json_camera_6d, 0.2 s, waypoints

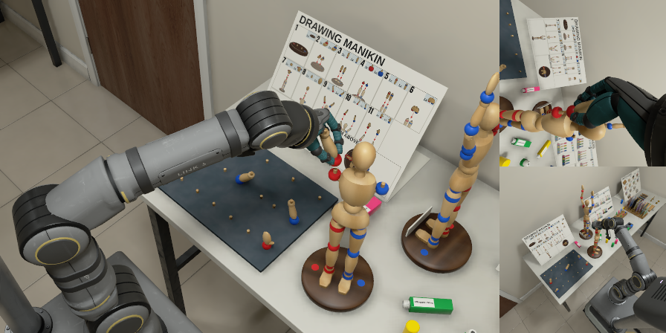R 136 -24 946, 49 63 60, 34 -77 54, 10, tips 13 24 104, 20 47 105, 5 47 106. Base. Camera 1885, -1 -65 -76
{"arm": {"position": [0.136, -0.024, 0.946], "rotation": [-0.803, 0.066, 0.593, 0.336, -0.771, 0.541], "gripper": 0.010, "thumb": [0.013, 0.024, 0.104], "index": [0.020, 0.047, 0.105], "middle": [0.005, 0.047, 0.106]}, "base": [0.000, 0.000, 0.000]}

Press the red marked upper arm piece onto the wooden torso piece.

{"arm": {"position": [0.138, -0.018, 0.948], "rotation": [-0.804, 0.064, 0.592, 0.338, -0.770, 0.542], "gripper": 0.000, "thumb": [0.013, 0.030, 0.103], "index": [0.019, 0.045, 0.104], "middle": [0.005, 0.043, 0.104]}, "base": [0.000, 0.000, 0.000]}
